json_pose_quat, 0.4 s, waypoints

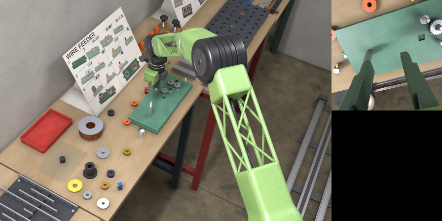R 1033 -156 121, 1 0 -100, 47 -88 1, 41. Base. Camera -18 574 1352, 55 -42 -72, -53 -85 9
{"arm": {"position": [1.033, -0.156, 0.121], "rotation": [0.003, 0.970, 0.243, 0.002], "gripper": 0.041}, "base": [0.000, 0.000, 0.000]}

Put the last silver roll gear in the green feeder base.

{"arm": {"position": [0.954, -0.025, 0.112], "rotation": [0.000, 0.964, 0.265, -0.001]}}
